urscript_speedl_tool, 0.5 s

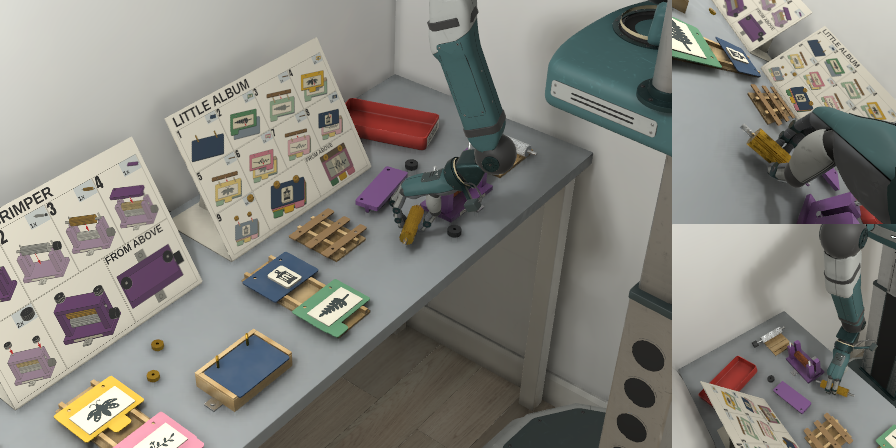R 133 1240 1633, -15 98 9, -93 -17 31, 22, tips 15 29 124, 24 65 125, 7 66 125. Base. Camera 1280, -1 61 80, 100 1 0

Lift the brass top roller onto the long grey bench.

speedl(in_tool([0.001, -0.002, 0.011, 0.00, 0.01, 0.00]), a=5)
rq_move(235)
set_thumb([0.002, 0.000, 0.001])
set_index([0.000, 0.000, 0.000])
set_middle([0.000, 0.000, 0.000])
set_base([0.000, 0.000, 0.000])
